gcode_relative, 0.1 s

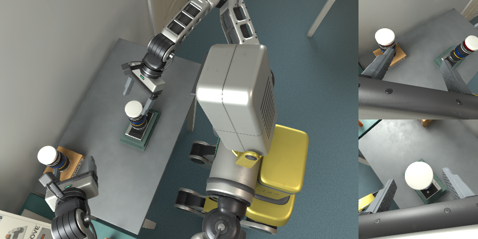R 398 -73 928, 30 51 -80, 85 -52 -1, 84. L 470 189 988, 49 -62 -61, -79 -61 0, 85. Base. Camera 140 264 1737, 12 -36 -92, -96 -29 -1

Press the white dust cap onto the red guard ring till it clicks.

T1 G91 G1 X-8.1 Y-13.8 Z11.2
